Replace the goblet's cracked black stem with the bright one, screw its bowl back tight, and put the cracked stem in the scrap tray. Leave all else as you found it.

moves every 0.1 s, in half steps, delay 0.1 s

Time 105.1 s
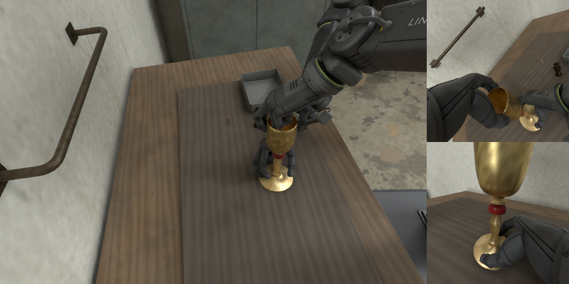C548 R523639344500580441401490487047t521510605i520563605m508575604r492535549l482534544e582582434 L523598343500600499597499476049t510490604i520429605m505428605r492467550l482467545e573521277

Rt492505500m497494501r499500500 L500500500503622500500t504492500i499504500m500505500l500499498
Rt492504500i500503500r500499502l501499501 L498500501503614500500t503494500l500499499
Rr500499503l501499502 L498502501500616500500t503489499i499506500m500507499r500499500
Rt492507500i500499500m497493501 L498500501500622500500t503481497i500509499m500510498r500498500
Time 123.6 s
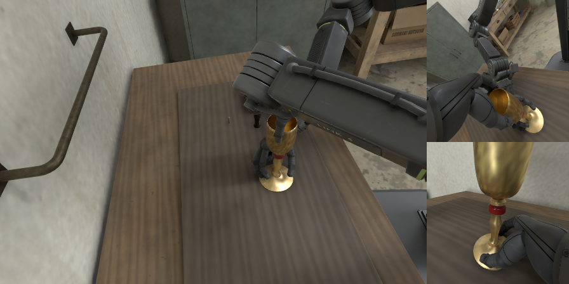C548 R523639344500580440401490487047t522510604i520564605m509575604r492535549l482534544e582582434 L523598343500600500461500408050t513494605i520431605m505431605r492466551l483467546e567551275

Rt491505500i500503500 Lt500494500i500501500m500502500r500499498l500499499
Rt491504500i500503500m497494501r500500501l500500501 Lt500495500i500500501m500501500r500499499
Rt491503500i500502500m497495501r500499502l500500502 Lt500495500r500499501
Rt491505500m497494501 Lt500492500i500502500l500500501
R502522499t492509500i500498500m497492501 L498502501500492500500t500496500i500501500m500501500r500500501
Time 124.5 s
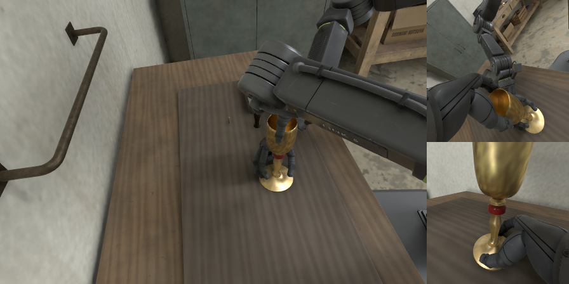C548 R523639344500580440401490487047t522509604i520564605m509575604r492535549l482534545e582583434 L523598344499600499479499402054t511497604i520430606m506430605r492465549l482466544e569549269

Rt491506500i500502500r500500499 L499500498500378500500t501502500i500497500m500496500
Rt490504500i500503500m496494501r500500501l501499501 L499500498503378500500t501501500i500496500m500495500r500500501l500500501
Rt490503500m496495501r500499502l501499502 L499500498504384502500t500499500
Rr500499503l501499503 L500500500503388500500t500499500r500500502l501502503e512420526
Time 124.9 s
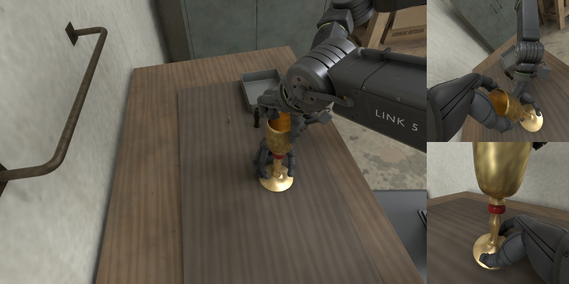C548 R523639344500580440401490487048t523510604i520566605m509575604r492536549l482534544e582583435 L523598343500600498550499413060t513499604i520426606m506425605r492465549l482466545e574534264

Rt491506500i500499500m496493501 L500500500503384500500l501502503
Rt491509500i500498500m496491501r499500500l500500499 L497498500503374500500i500499500r500500502
Rt491511500i500497500r500501498 L494498499501368502500e481476577
Rt491510500 L494498499500364503500r500500502l500500501e480476599
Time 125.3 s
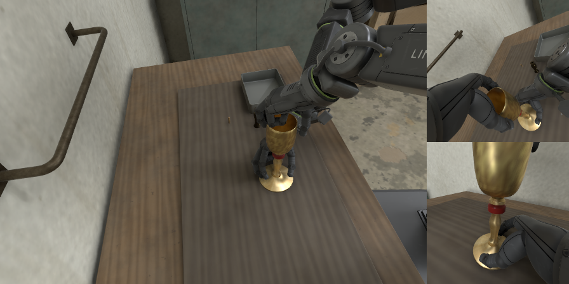C548 R523639344500580440401490487048t523510604i520566605m509575604r491535550l482534546e582583434 L524598343501600500595499468061t513498604i520424606m506424605r492465552l482468548e573526273

Rt491508500i500500499m496492501r500501498l500501498 L494500499500362503500l500500501e481478616
Rt490505500i500502500m496493501l500501499 L499500498498362501500t500498500m500501500r500501503l500499502e488480628
Rt490504500 L499502498497364500500t500497500e501472643
Rt490503500i500502501m496494501r500499501l501499502 L500502497497368500500t500487500i499505500m500506499r500500501l500499500e515472650
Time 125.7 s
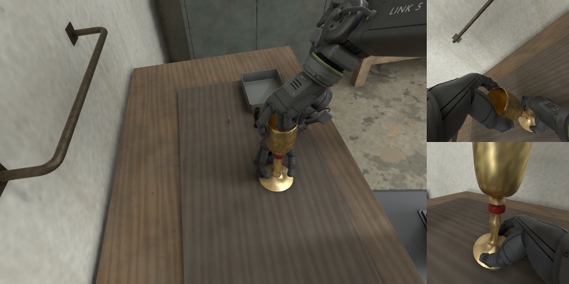C548 R523639344500580440401490487048t523510604i520566605m509575604r492536548l482535544e582583434 L523598343500600501588500548060t513497604i520424606m506424605r492466554l482467549e571521294

Rt490504500i500501500r500499502 L500498500498392501500t500497500i500502500m500503500r500500501l500500501e519480627
Rt491507500i500499500m496492501 L501496502500424500500t500496500i500503500m500505500e517490591
Rt491509500i500498500m496491501r500501500l500500499 L498498501500458500500i500500499m500502500
Ri500498500r500501498 L500500500t502482498i499508500m500509499r500500498l500500498
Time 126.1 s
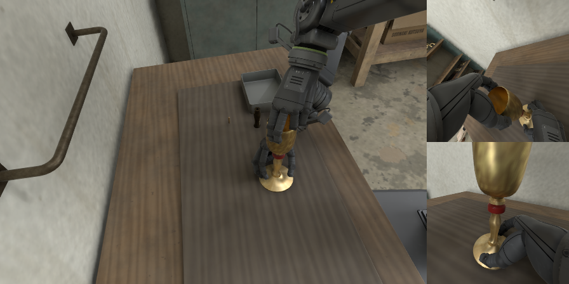C548 R523639344500580440401490487048t523510604i520566605m509575604r492535550l482534545e582583434 L523598343499600500544501590052t512492604i520426606m506427605r492466556l482467550e573519312

Lt503470494i499515499m499515497
Rt490507500i500501500m496492501l500501499 Lt503465490i499518498m499519495r500500497l501500498
Rt490505500m496493501 Lt503467491m499519496l501500498
Rt490503500i500502500m496494501r500499501l500500501 Li498519497m499520495r500500498
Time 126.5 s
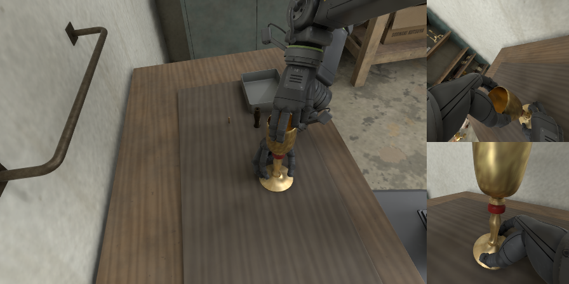C548 R523639344500580440401490487048t523510604i520565605m509575604r492536548l482534544e582583434 L523598344499600500540501592048t513488604i521428605m505427605r492466553l482467548e574519312

Ri500502500r500499502l500499502 L500502497500508497500t503466490i498520498m499521495r500500498l500500498
Rt490504500i500501500r500499503 L500502497500518497500t503466489r500500498l500500498e497500482
Rt490508500i500499500m496492501r500500501 L500502497500534500500t502465489m500521495r500500498e496498465
R502526496t491513499i500496500m496489501r500500499l501500499 L499502498500548500500r500500498l500500498
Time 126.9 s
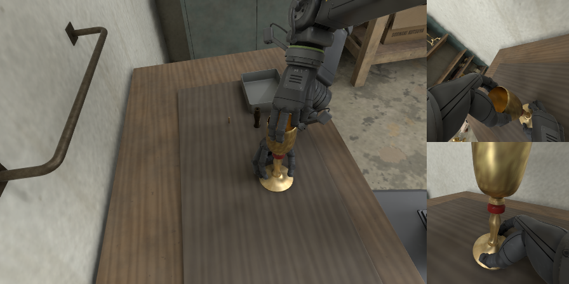C548 R523639344500580440401490487049t523510604i520567605m509576604r492535551l482534545e582583434 L523598343500600500549501587048t514488605i520428605m505428605r492466550l482467546e573519310

Rt491516498i500494499m496487500l501501498 L499502498500558500500r500500498
Rt491515498i500496499r500500498 L499502498502562499500e501488449
Rt491512499i500499500m496489500r500501498l500501499 L499502498500564500500
Rt490509500i500501501m496490501 L499502498500564500500t501466489r499499499l500499499e494506434
